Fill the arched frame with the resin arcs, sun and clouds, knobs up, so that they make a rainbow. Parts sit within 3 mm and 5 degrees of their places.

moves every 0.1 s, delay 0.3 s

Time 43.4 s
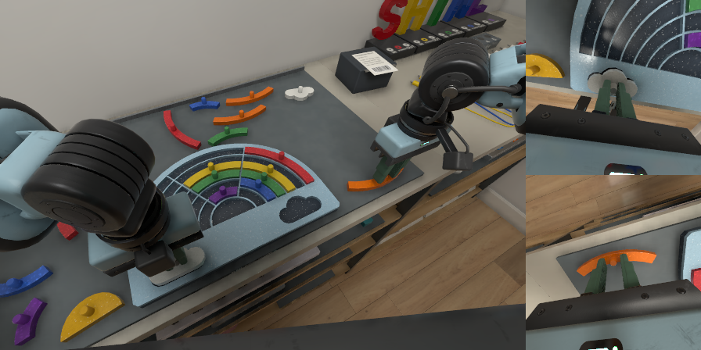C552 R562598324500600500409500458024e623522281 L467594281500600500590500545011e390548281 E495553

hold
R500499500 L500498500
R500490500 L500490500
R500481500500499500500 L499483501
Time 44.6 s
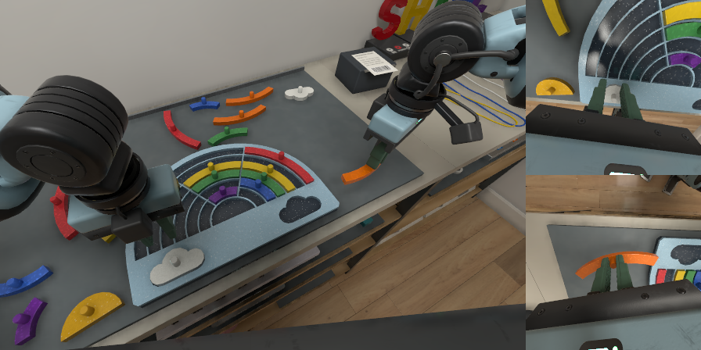C552 R550587325500600500438500422011e615516287 L458589293500600500595500532024e383545275 E495553

R458500506501452500500e466503520 L467500544501514500500
R458500506500453500500e466504518 L467500544501514500500
R458500507500452501500e466505516 L467500544501514500500
R459500506500453500500 L468500543501514501500
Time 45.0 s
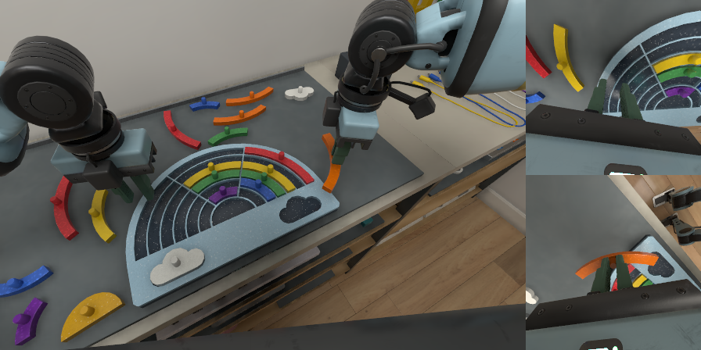C552 R534587327501600500496500400011e604517294 L445590310500600500599500515024e379545271 E495553

R463500505500458500500 L472499539500513501500
R468500505500463500500 L476499534500511500500e507495507
R478500504500474501500 L483500524501508500500
R486499502501484500500 L490500515501505501500
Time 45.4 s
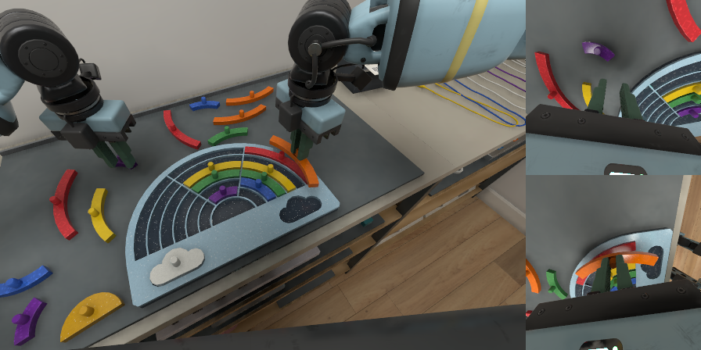C552 R516587330500600500561499421011e589518301 L431589328500600499600500494024e379544271 E495553

R494500500501493500500
L500499502501501500500
hold
R501500500500500500500 L500500500
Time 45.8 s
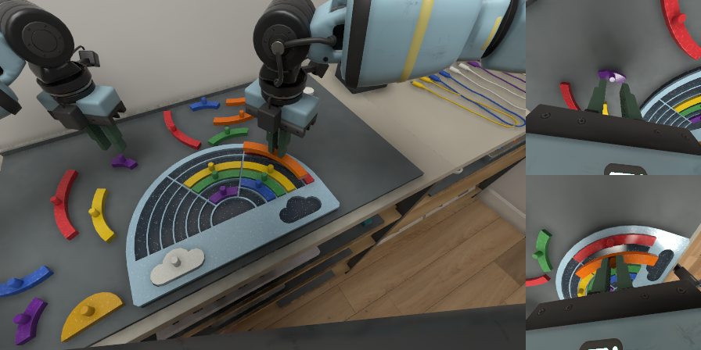C552 R507587331500600500584500446011e579521304 L424590337500600499599500484024e382543274 E495553

hold
L501500500 B500499501
R501500500 L502500501 B500499503
R502500499500501500500 L503500502500501500500 B500498505
R503500499 L503500503500502500500 B501497506
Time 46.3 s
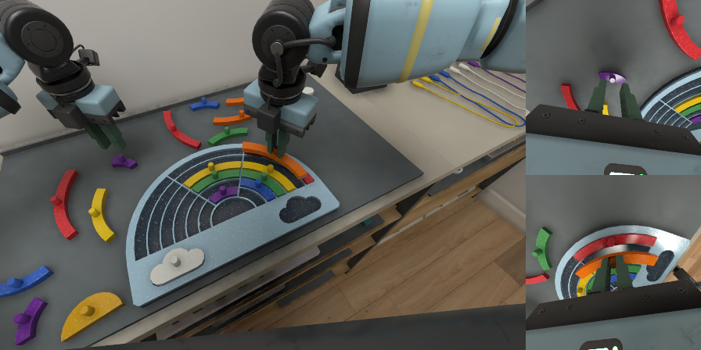C552 R507587331500600500585500447011e579521304 L424590338500600500599500484024e381543273 E495553

R504500499500502500500 L504500504500502500500 B501496508
R505500499 L505500505500502500500 B501495510
R505500498500502500500 L505500505500502500500 B501494511
R505499498500503500500 L506500505500503500500 B501493513
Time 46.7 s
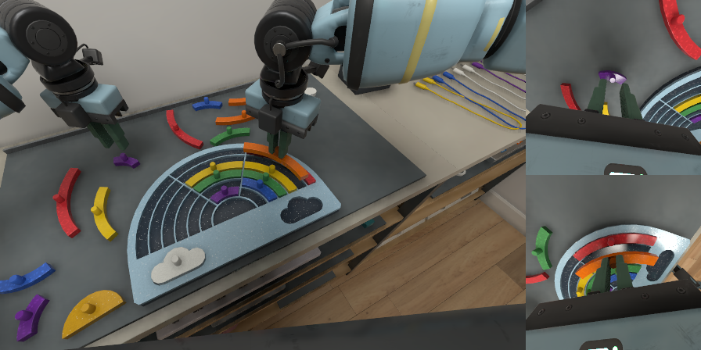C552 R508587331500600500584500446011e580521304 L425590339500600500598500482024e382543275 E495553

R506500498500504500500 L507500506500503500500 B501492515
R506500497500503500500 L508500507500503500500 B501492516
R507500497500503500500 L509500507500503500500 B501491517
R507500496499504500500 L509500507500504500500 B502491519
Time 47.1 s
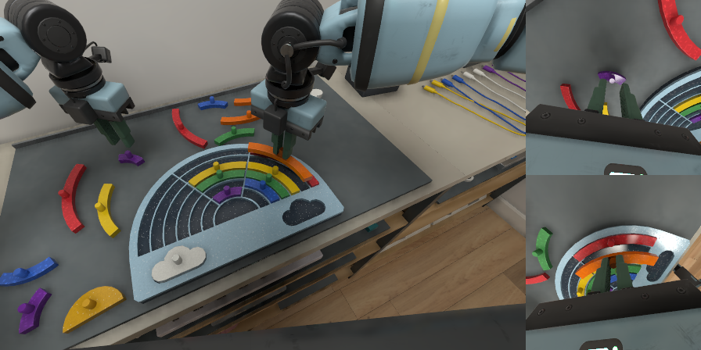C552 R511587330500600500581500442011e583521304 L428590341500600500598500478024e385543277 E495553

R508500496499504500500 L509500508500504500500 B502490520
R508500496500504500500 L510500508500504500500 B502489521
R509500496500505500500 L511500508500504500500 B502489522
R509499495500505500500 L512499508500505500500 B502489523
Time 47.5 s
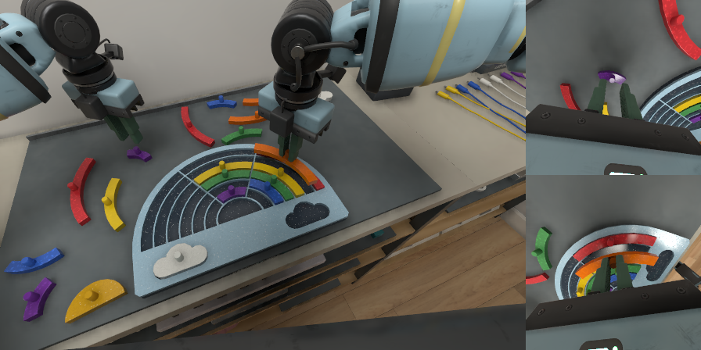C552 R513587329500600500578500438011e585521302 L431590344500600500596500473024e388543280 E495553

R508500495500504500500 L512500509500505500500 B502488523
R508500495500504500500 L512500508501505500500 B502488524
R509500494500505500500 L513500508501505500500 B502488524
R509500494500505500500 L513500508500505500500 B502488525
